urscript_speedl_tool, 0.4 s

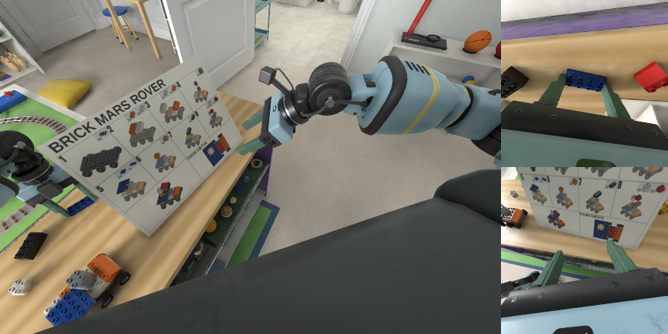R -12 356 335, -73 68 8, 12 1 99, 73. L -490 530 238, 18 97 -18, 72 -1 70, 63. Base. Camera 544, 0 82 57, 100 0 0

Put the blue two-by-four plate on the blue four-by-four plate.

speedl(in_tool([0.000, 0.000, 0.000, 0.00, 0.00, 0.00]), a=5) # right
rq_move(85) # right
speedl(in_tool([-0.009, 0.001, -0.031, 0.00, 0.00, 0.00]), a=5) # left
rq_move(132) # left
set_base([0.000, 0.000, 0.000])
